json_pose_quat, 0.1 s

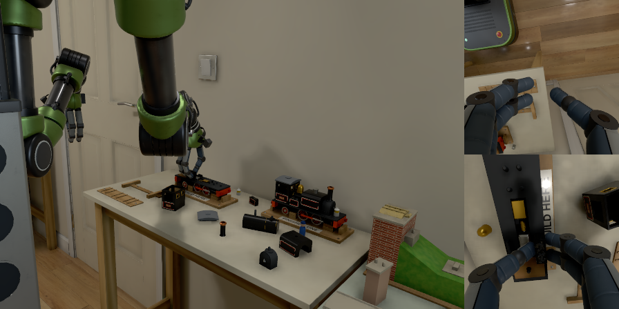R 551 174 78, -4 2 -100, -100 0 4, 8, tips 0 -14 145, 12 12 146, -12 11 145. L 293 441 192, 0 -1 -100, 24 97 -1, 20, tips 0 19 146, 12 -18 147, -12 -18 147. Base. Camera -269 -682 452, 74 62 -25, 65 -76 4
{"right": {"position": [0.551, 0.174, 0.078], "rotation": [0.007, 0.708, -0.706, -0.020], "gripper": 0.008, "thumb": [0.000, -0.014, 0.145], "index": [0.012, 0.012, 0.146], "middle": [-0.012, 0.011, 0.145]}, "left": {"position": [0.293, 0.441, 0.192], "rotation": [0.000, 0.120, 0.993, -0.003], "gripper": 0.020, "thumb": [0.000, 0.019, 0.146], "index": [0.012, -0.018, 0.147], "middle": [-0.012, -0.018, 0.147]}, "base": [0.000, 0.000, 0.000]}

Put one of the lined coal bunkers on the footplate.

{"right": {"position": [0.550, 0.174, 0.075], "rotation": [0.009, 0.709, -0.705, -0.012], "gripper": 0.000, "thumb": [0.000, -0.007, 0.142], "index": [0.012, 0.006, 0.144], "middle": [-0.012, 0.005, 0.144]}, "left": {"position": [0.294, 0.440, 0.192], "gripper": 0.021}}
